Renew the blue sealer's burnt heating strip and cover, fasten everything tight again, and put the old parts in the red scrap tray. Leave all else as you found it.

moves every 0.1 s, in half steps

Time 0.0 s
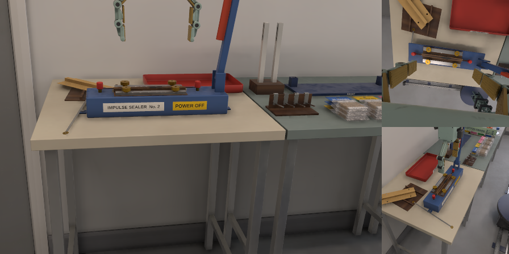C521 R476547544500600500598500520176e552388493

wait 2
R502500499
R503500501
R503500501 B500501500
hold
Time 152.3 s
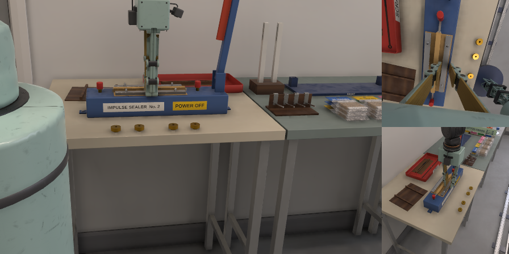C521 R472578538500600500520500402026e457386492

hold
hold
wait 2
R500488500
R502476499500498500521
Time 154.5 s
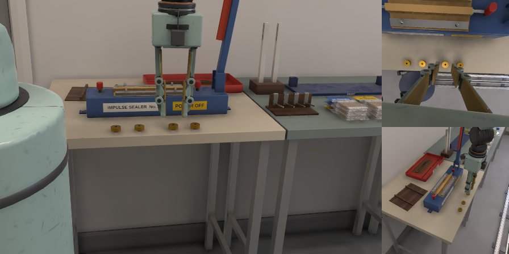C521 R489583511500600500599500510042e475385484

hold
hold
hold
hold
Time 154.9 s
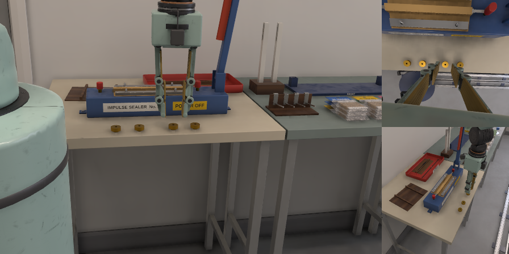C521 R489583511500600500600500510042e475385484

R500520500
R500538500
R501544502500498500500
R500532500500498500470
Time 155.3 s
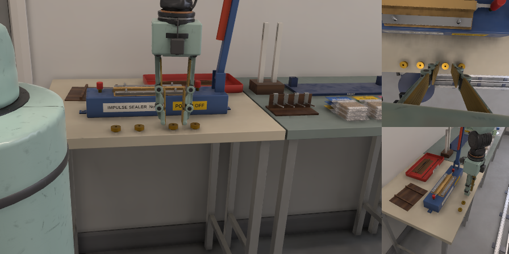C521 R489590511500600500599500511042e477390488

R500518500
hold
hold
hold
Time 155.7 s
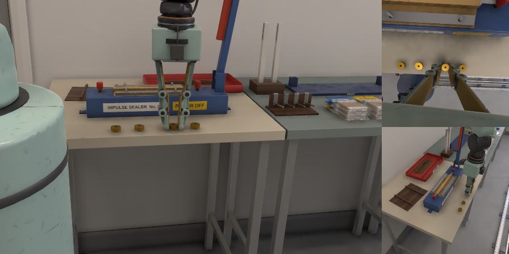C521 R489592511500600500599500511023e478392489

hold
hold
hold
R500482500500492500500
R500462504500480500500
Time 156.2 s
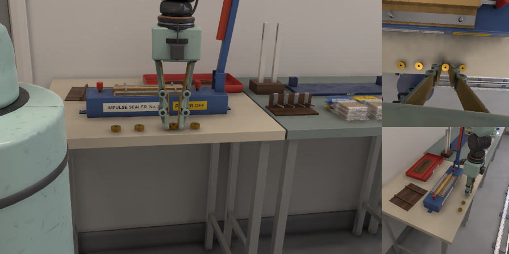C521 R490591511500600500599500513023e478391488

R498442519500462500500
R497434539498448501500
R495436563498440501500
R495446580498438501500
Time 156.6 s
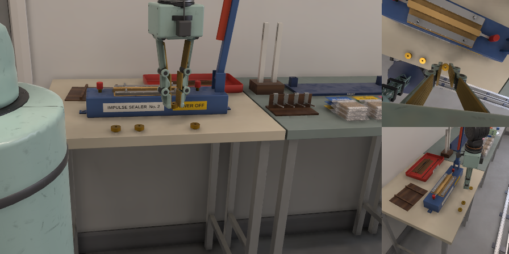C521 R489579517500600500591500541023e471382483

R496460591500434500500
R496470596501432502500
R496480600503430501500
R494488601503430501500
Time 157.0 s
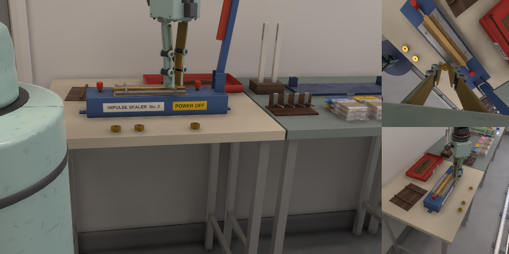C521 R488570539500600498555502583023e466383486

R494494592504434500500
R495496580504442500500
R498498559505458502500
R498500537504474500500
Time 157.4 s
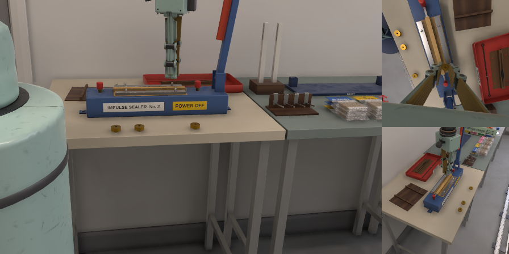C521 R486569556500600498516502599023e463389493

R501500515504488500500
R500498504
hold
hold
